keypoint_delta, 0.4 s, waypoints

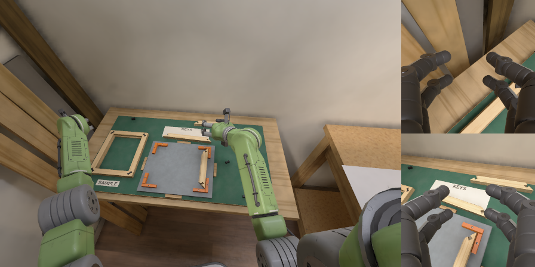R 47 577 538, -37 52 77, 93 21 31, 46, tips 18 -31 147, 18 31 146, -18 31 146, -18 -31 146. L -561 626 552, -52 67 54, 72 1 69, 44, tips 18 30 146, 18 -30 147, -18 -30 147, -18 30 147. Base. Head -10 49. Camera 767, 0 76 65, 100 0 0

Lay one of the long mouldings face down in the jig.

R536490499531558474533531477i500500500m500500500r500500500 L500500500496500497503500503t500500500i500500500m500500500r500500500 B500500500
